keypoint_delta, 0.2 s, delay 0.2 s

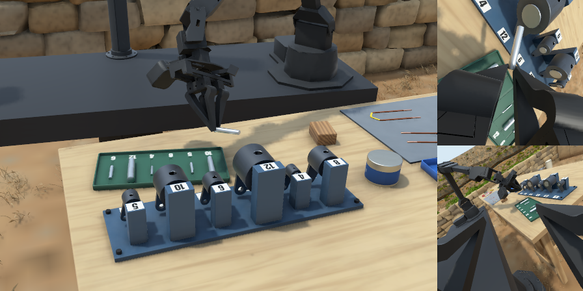R -437 283 878, 99 8 -14, -15 20 -97, 66. L -8 385 780, 18 77 -61, -55 -44 -71, 8. Camera 480, 0 48 88, 100 -1 0

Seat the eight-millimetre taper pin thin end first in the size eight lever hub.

L540493501526460472496467459
